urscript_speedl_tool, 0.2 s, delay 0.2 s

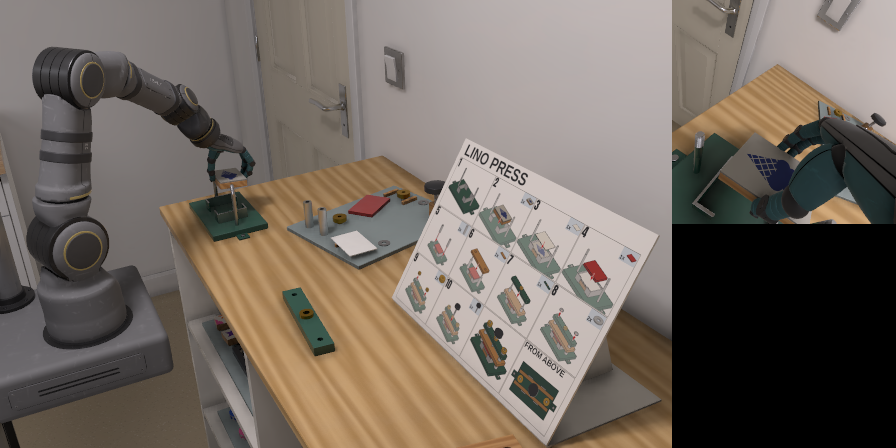R -272 602 1534, -16 97 20, 93 8 37, 54, tips 13 5 105, 20 72 105, 6 72 106. Base. Camera 1652, -3 43 90, 100 7 0

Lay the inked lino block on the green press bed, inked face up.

speedl(in_tool([0.002, 0.001, 0.006, 0.00, 0.00, 0.00]), a=5)
rq_move(132)
set_thumb([0.000, 0.000, 0.000])
set_index([0.000, 0.000, 0.000])
set_middle([0.000, 0.000, 0.000])
set_base([0.000, 0.000, 0.00])
